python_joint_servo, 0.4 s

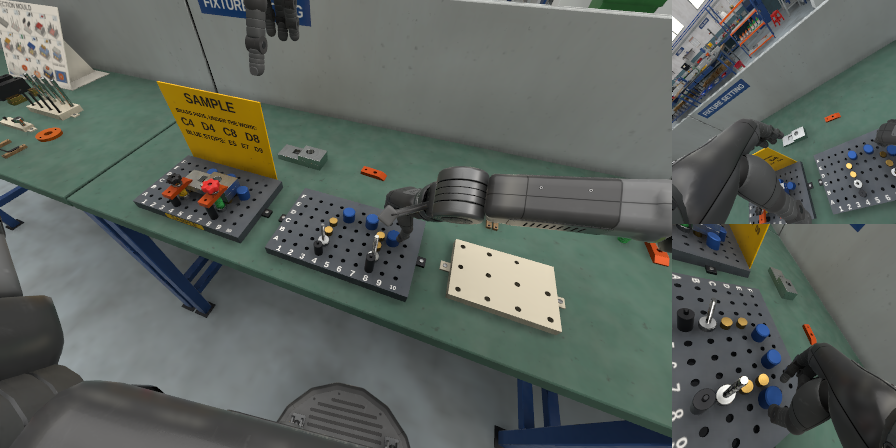R joints 94 33 -107 111 53 -53 64, 463 -35 76, 0 0 -100, 86 50 0, 20, tips 15 22 124, 15 70 126, 6 45 63, -10 43 56, -22 41 51. L joints 120 42 -73 103 87 -104 60, 429 167 429, 0 0 -100, -100 0 0, 96, tips 15 12 123, 21 -106 124, 4 -106 125, -13 -107 122, -28 -104 102. Torso joints 338. Base. Head 12 50. Camera 75 16 545, 62 13 -77, 20 -98 0
right.servo_j([1.647, 0.568, -1.867, 1.939, 0.926, -0.932, 1.115])
right.gripper.move(0.020)
right.move_thumb(0.015, 0.022, 0.124)
right.move_index(0.015, 0.070, 0.126)
right.move_middle(0.006, 0.045, 0.063)
right.move_ring(-0.010, 0.043, 0.056)
right.move_little(-0.022, 0.041, 0.051)
left.servo_j([2.102, 0.727, -1.265, 1.800, 1.526, -1.808, 1.053])
left.gripper.move(0.096)
left.move_thumb(0.015, 0.012, 0.123)
left.move_index(0.021, -0.106, 0.124)
left.move_middle(0.004, -0.106, 0.125)
left.move_ring(-0.013, -0.107, 0.122)
left.move_little(-0.028, -0.104, 0.102)
torso.move(0.338)
base.move(0.000, 0.000, 0.000)
head.move(0.205, 0.870)

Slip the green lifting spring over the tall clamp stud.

right.servo_j([1.749, 0.580, -1.821, 1.957, 1.073, -0.978, 1.054])
right.gripper.move(0.025)
right.move_thumb(0.015, 0.019, 0.124)
right.move_index(0.015, 0.074, 0.126)
right.move_middle(0.006, 0.044, 0.074)
right.move_ring(-0.010, 0.041, 0.061)
right.move_little(-0.021, 0.040, 0.057)
left.servo_j([2.101, 0.726, -1.266, 1.798, 1.526, -1.808, 1.052])
base.move(0.000, 0.000, -0.001)
head.move(0.203, 0.869)
